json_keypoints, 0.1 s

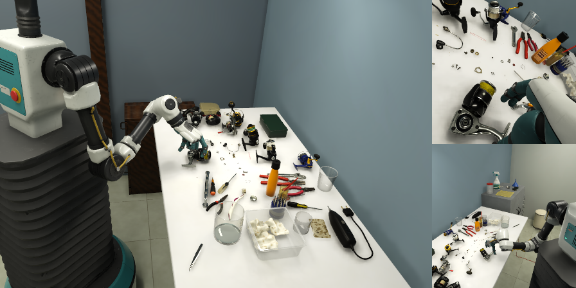R 387 -364 64, 3 1 -100, 34 -94 0, 80, tips 15 -2 124, 24 92 126, 6 94 125, -10 41 67, -21 39 60. Camera -636 -1075 877, 73 43 -53, 54 -84 8
{"arm": {"points": [383.1, -365.8, 183.5, 370.4, -317.4, 63.6, 403.9, -411.3, 63.6], "thumb": [15.1, -1.8, 124.2], "index": [23.6, 91.9, 125.5], "middle": [6.2, 93.8, 125.1], "ring": [-10.1, 40.5, 66.7], "little": [-21.1, 38.6, 59.6]}}

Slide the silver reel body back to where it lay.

{"arm": {"points": [379.6, -365.7, 177.5, 369.4, -324.1, 57.6, 398.0, -404.2, 57.5], "thumb": [15.1, 3.2, 124.7], "index": [23.6, 81.6, 125.2], "middle": [6.2, 81.7, 125.2], "ring": [-10.3, 40.7, 66.4], "little": [-20.7, 38.5, 59.4]}}
